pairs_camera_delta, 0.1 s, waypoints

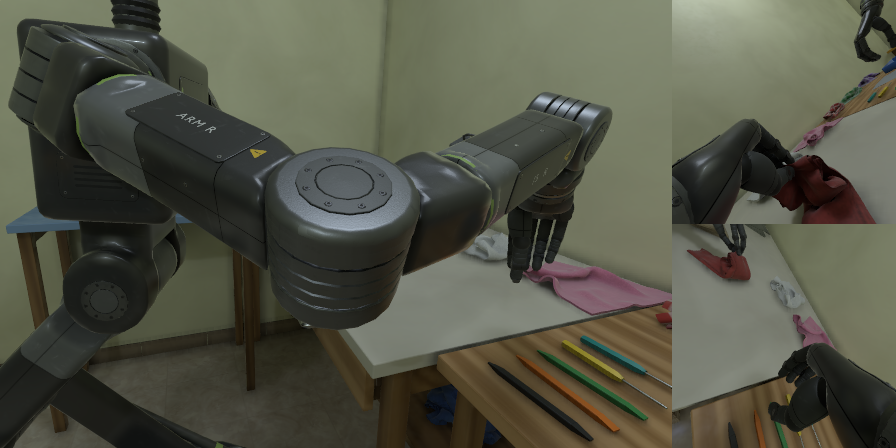R 265 62 557, -4 96 26, 42 -22 88, 37, tips 15 21 124, 21 73 125, 4 73 125, -12 73 122, -28 75 109. L 139 -11 994, 66 74 -6, -66 62 42, 0, tips 15 -38 124, 21 -51 126, 3 -47 125, -12 -47 122, -27 -49 109. Base. Camera 1139, 4 -96 -26

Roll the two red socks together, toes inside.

R: position x=+0 y=+0 z=+0 rotation rx=+0.0 ry=-0.7 rz=-0.3 grip=-1 thumb thumb_x=+0 thumb_y=+0 thumb_z=+0 index index_x=+0 index_y=+0 index_z=+0 middle middle_x=+0 middle_y=-1 middle_z=+0 ring ring_x=+0 ring_y=-1 ring_z=+0 little little_x=+0 little_y=+0 little_z=+0 | L: position x=-13 y=+7 z=+9 rotation rx=-0.9 ry=-1.7 rz=-3.1 thumb thumb_x=+5 thumb_y=-29 thumb_z=-14 index index_x=-2 index_y=+21 index_z=-10 middle middle_x=+2 middle_y=+9 middle_z=-5 ring ring_x=+0 ring_y=-1 ring_z=+0 little little_x=+0 little_y=+0 little_z=+0 | base forward=+1 left=+0 turn_left=+0.0
